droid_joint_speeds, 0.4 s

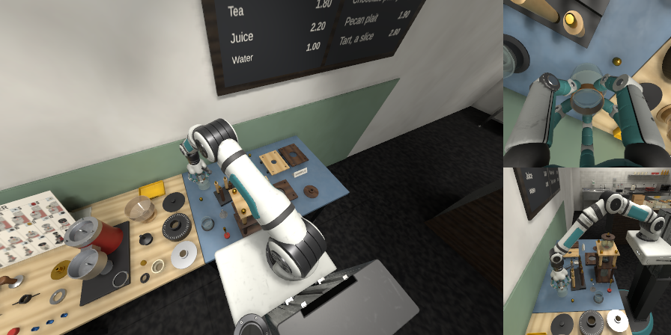R joints -17 59 76 0 44 -53, 669 188 130, 0 0 -100, 35 94 0, 43, tips 0 -30 145, 29 -9 145, 18 24 146, -17 24 146, -28 -9 145. Torso joints 852. Base. Head -25 52. Camera 13 157 971, 56 -26 -79, -42 -91 0

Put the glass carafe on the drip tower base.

[0.24, -0.35, 0.18, 0.00, 0.17, 0.01, 0.82, 0.000, 0.000, 0.000, 0.000, 0.000, 0.000, 0.000, 0.000, 0.000, 0.000, 0.000, 0.000, 0.000, 0.000, 0.000, 0.000, 0.000, 0.000, 0.000, 0.00, 0.00]
